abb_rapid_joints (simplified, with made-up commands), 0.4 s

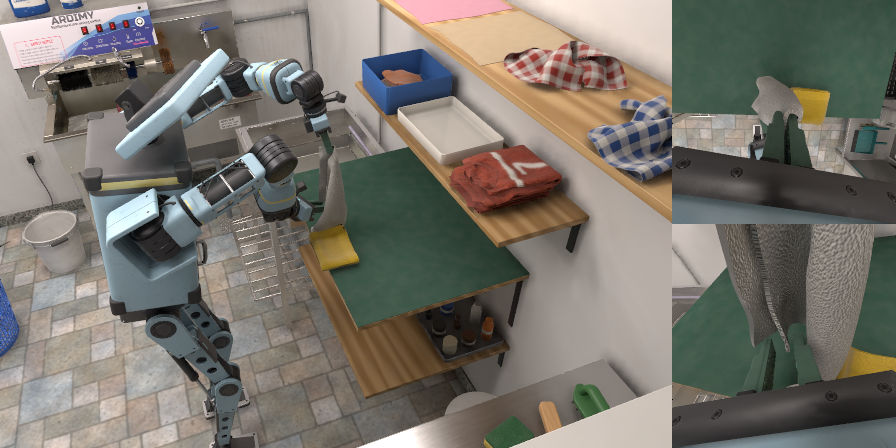R joints 119 -12 -145 108 -164 63 147, 487 55 984, 83 33 -45, 37 -93 1, 22. L joints 116 18 -89 80 97 -88 57, 521 42 1207, 21 -11 -97, -13 -99 8, 3. Torso joints 512. Base. Camera 152 -1346 2092, 20 74 -64, 95 -30 -5
T_ROB_R: MoveAbsJ [119.4,-11.7,-145.3,107.7,-163.8,62.6,147.1], v10, fine, tool0;
T_ROB_R: g_MoveTo 22.1;
T_ROB_L: MoveAbsJ [116.2,17.6,-88.8,80.4,97.3,-88.0,56.9], v10, fine, tool0;
T_ROB_L: g_MoveTo 2.7;
Set_torso [512.4];
Set_base [0.0,0.0,0.0];

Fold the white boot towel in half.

T_ROB_R: MoveAbsJ [118.3,-12.0,-145.5,103.9,-163.6,59.7,146.1], v50, fine, tool0;
T_ROB_R: g_MoveTo 19.1;
T_ROB_L: MoveAbsJ [116.2,17.6,-88.8,80.4,97.3,-88.0,57.0], v10, fine, tool0;
T_ROB_L: g_MoveTo 0.0;
Set_base [0.0,0.2,0.0];
